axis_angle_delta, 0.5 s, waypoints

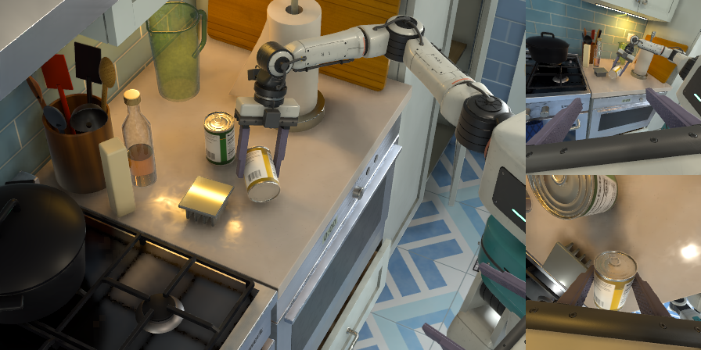R 373 -551 62, 29 20 -94, -92 32 -22, 70. L 361 52 258, 6 -96 -28, -93 -16 33, 128. Camera 1087 623 1399, -38 -61 -70, -85 53 0

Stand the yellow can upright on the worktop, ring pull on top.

right position: -0.6 1.0 2.2; rotation: -0.60 -0.35 0.72 20.9; gripper: 6.0
left position: 0.0 0.0 0.0
